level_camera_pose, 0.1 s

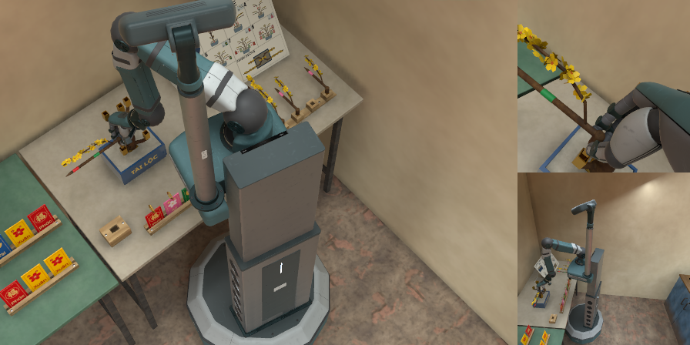R -446 1951 1190, -17 97 -15, -75 -2 66, 6, tips 15 34 124, 22 56 126, 4 54 125. Base. Camera 2172, 0 88 48, 100 1 0
R389988547483597485425498566006t500500500i500500500m500500500 B500500500

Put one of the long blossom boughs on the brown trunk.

R389991548480597484427496569000t503512497i498489496m500499499
